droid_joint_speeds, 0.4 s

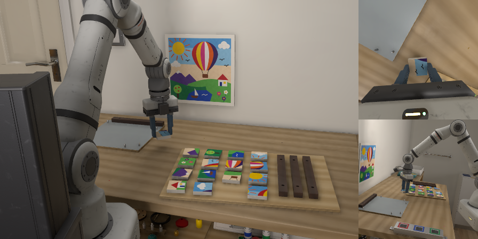R joints 15 31 104 0 45 -39, 567 -136 62, -1 0 -100, 41 -91 0, 47. Torso joints 428. Base. Camera -669 -313 561, 94 9 -34, 8 -100 -4

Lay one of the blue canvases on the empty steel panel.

[-0.32, 0.38, -0.67, 0.01, 0.29, -1.15, 0.62, 0.000, 0.000, 0.000, 0.000]
